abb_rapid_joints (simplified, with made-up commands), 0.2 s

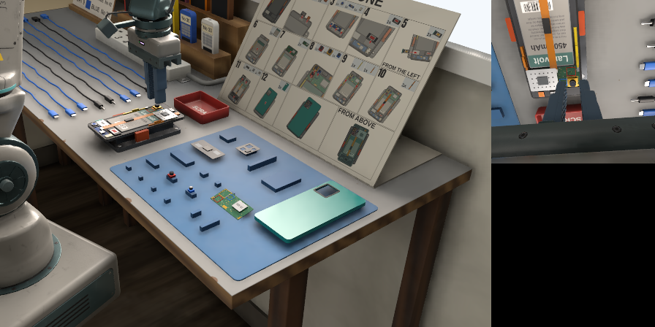R joints 11 8 16 120 -3 52 25, 448 27 53, 1 0 -100, 30 95 0, 16. Torso joints 389. Camera -329 -668 509, 73 46 -50, 55 -84 3
MoveAbsJ [10.6,7.7,15.8,120.0,-2.8,52.2,24.5], v10, fine, tool0;
g_MoveTo 16.3;
Set_torso [388.6];

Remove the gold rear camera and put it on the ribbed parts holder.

MoveAbsJ [10.5,8.4,15.7,120.7,-3.1,50.9,24.7], v40, fine, tool0;
